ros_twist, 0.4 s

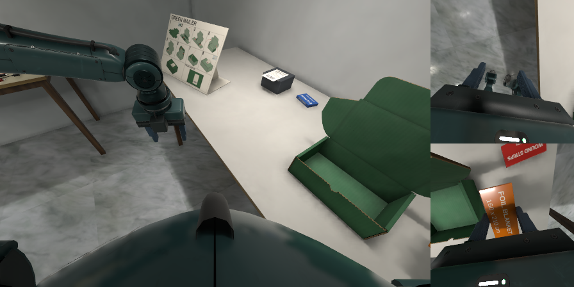R 172 -473 122, 3 -5 -100, -84 -54 0, 57. L 430 129 132, 14 1 -99, 7 -100 0, 70. Base. Head 0 49. Camera 107 0 469, 66 0 -75, 0 -100 0

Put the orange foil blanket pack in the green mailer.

right_twist: {linear: {x: 0.178, y: 0.127, z: -0.002}, angular: {x: 0.00, y: 0.00, z: 0.00}}
right_gripper: {position: 0.051}
left_twist: {linear: {x: 0.000, y: 0.000, z: 0.000}, angular: {x: 0.00, y: 0.00, z: 0.00}}
left_gripper: {position: 0.070}
cmd_vel: {linear: {x: 0.000, y: 0.000}, angular: {z: 0.000}}
head: {pan: 0.00, tilt: 0.00}
